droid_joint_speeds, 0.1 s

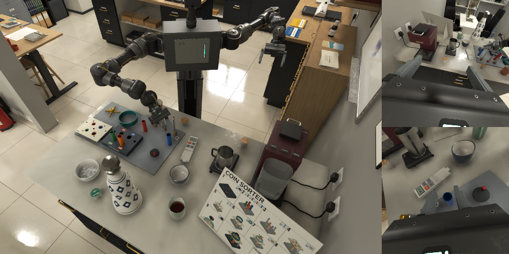R joints 83 48 -92 115 -36 -27 -76, 606 -170 126, 61 46 -64, 60 -80 0, 41. L joints 80 128 -61 144 -24 16 -79, 338 432 361, 84 -41 -36, -46 -88 -8, 110. Torso joints 804. Base. Camera 1453 -108 1090, -67 5 -74, 8 100 0

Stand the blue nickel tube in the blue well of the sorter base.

[-0.14, -0.01, -0.02, -0.07, 0.15, -0.04, -0.16, 0.63, 0.00, 0.00, 0.01, 0.00, 0.00, 0.00, 0.01, 0.00, -0.001, 0.000, 0.000, 0.00]
